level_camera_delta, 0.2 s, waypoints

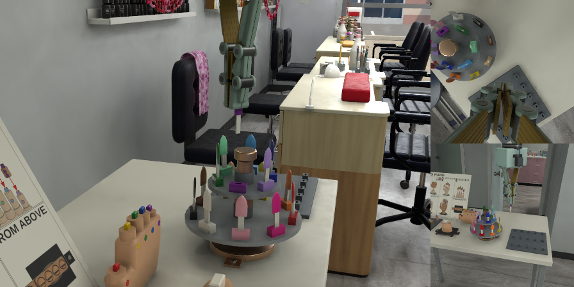R 37 154 822, -1 100 2, -54 -2 84, 3. Camera 1215, 0 28 96, 100 -2 0

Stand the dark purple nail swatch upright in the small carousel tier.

R498471446498528499498
